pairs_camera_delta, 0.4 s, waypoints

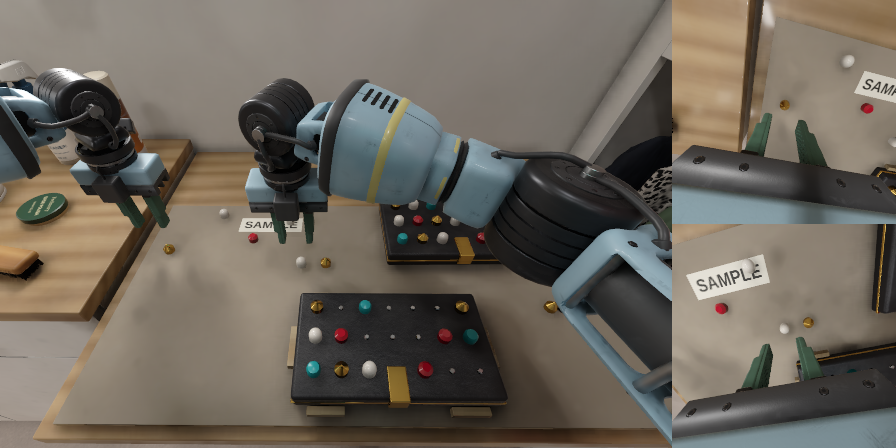R -67 18 514, 1 69 72, 100 -1 0, 34. L -325 -8 537, 0 70 71, 100 1 -1, 34. Base. Head 0 46. Camera 477, 0 -70 -72

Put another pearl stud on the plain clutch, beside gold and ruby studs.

R: position x=+2 y=+48 z=+53 rotation rx=-0.1 ry=+0.0 rz=+0.0 | L: position x=+0 y=+0 z=+1 | base forward=+0 left=+0 turn_left=+0.0
